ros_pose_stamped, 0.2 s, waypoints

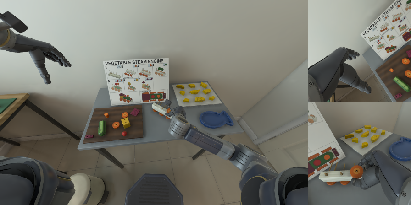R 490 -87 62, 50 40 -77, 62 -78 0, 26, tips 18 17 125, 16 72 125, 6 45 63, -10 43 56, -22 42 51. L 451 386 358, 0 0 -100, -100 0 0, 96, tips 15 12 123, 21 -106 124, 4 -106 125, -13 -107 122, -28 -104 102. Base. Camera 111 4 578, 66 2 -75, 3 -100 0
right_pose: {position: {x: 0.4903, y: -0.0866, z: 0.0622}, orientation: {x: -0.888, y: -0.309, z: -0.322, w: 0.112}}
right_gripper: {position: 0.0263}
right_thumb: {thumb_x: 0.0178, thumb_y: 0.0170, thumb_z: 0.1246}
right_index: {index_x: 0.0161, index_y: 0.0717, index_z: 0.1254}
right_middle: {middle_x: 0.0063, middle_y: 0.0449, middle_z: 0.0629}
right_ring: {ring_x: -0.0104, ring_y: 0.0425, ring_z: 0.0561}
right_little: {little_x: -0.0218, little_y: 0.0416, little_z: 0.0509}
left_pose: {position: {x: 0.4513, y: 0.3863, z: 0.3581}, orientation: {x: 0.707, y: -0.707, z: 0.000, w: 0.001}}
left_gripper: {position: 0.0960}
left_thumb: {thumb_x: 0.0151, thumb_y: 0.0120, thumb_z: 0.1231}
left_index: {index_x: 0.0211, index_y: -0.1057, index_z: 0.1242}
left_middle: {middle_x: 0.0040, middle_y: -0.1062, middle_z: 0.1253}
left_ring: {ring_x: -0.0125, ring_y: -0.1069, ring_z: 0.1215}
left_little: {little_x: -0.0281, little_y: -0.1044, little_z: 0.1022}
base: {forward: 0.0000, left: 0.0000, turn_left: 0.000}

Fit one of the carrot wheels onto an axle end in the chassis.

right_pose: {position: {x: 0.4905, y: -0.0867, z: 0.0623}, orientation: {x: -0.886, y: -0.309, z: -0.326, w: 0.115}}
right_gripper: {position: 0.0331}
right_thumb: {thumb_x: 0.0173, thumb_y: 0.0105, thumb_z: 0.1241}
right_index: {index_x: 0.0160, index_y: 0.0792, index_z: 0.1254}
right_middle: {middle_x: 0.0063, middle_y: 0.0444, middle_z: 0.0654}
right_ring: {ring_x: -0.0106, ring_y: 0.0427, ring_z: 0.0575}
right_little: {little_x: -0.0216, little_y: 0.0411, little_z: 0.0529}
left_pose: {position: {x: 0.4514, y: 0.3864, z: 0.3580}, orientation: {x: 0.707, y: -0.707, z: 0.000, w: 0.000}}
